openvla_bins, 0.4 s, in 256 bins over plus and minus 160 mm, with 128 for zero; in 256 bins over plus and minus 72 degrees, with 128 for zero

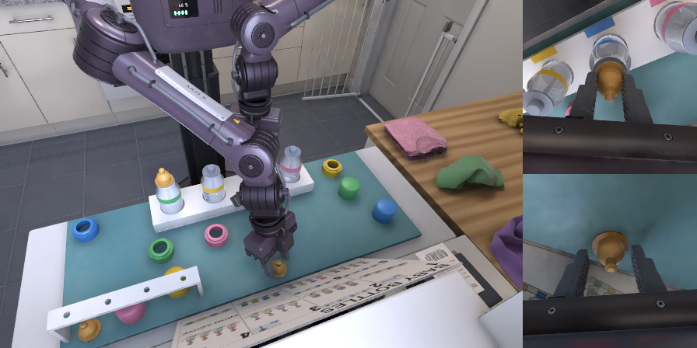R 35 194 681, 16 78 61, 64 -55 54, 44. L -18 -51 738, -4 68 74, 99 15 -9, 25. Base. Camera 670, 3 -68 -73

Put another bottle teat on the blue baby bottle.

129 132 132 128 128 128 103 128 132 132 128 128 128 54 128 128 128
